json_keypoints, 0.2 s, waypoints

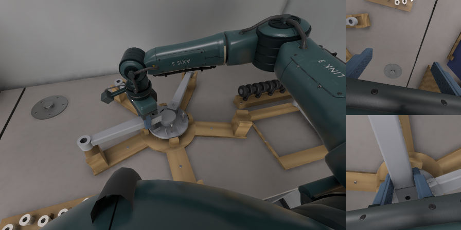R 453 -16 109, 0 2 -100, 95 32 1, 35. L 386 389 424, 0 0 -100, 0 100 0, 110. Base. Head -15 49. Camera 105 -20 526, 63 -17 -76, -26 -97 0
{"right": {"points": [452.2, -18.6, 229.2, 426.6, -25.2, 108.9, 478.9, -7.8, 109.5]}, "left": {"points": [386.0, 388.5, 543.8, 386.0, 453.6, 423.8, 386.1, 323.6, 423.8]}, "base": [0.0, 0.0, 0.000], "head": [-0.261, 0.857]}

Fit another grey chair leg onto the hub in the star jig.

{"right": {"points": [452.3, -19.1, 224.3, 431.8, -23.4, 104.1, 473.7, -9.5, 104.6]}, "left": {"points": [385.9, 388.4, 543.9, 385.9, 453.5, 423.9, 385.9, 323.5, 423.9]}, "base": [-0.2, 0.0, 0.000], "head": [-0.258, 0.854]}
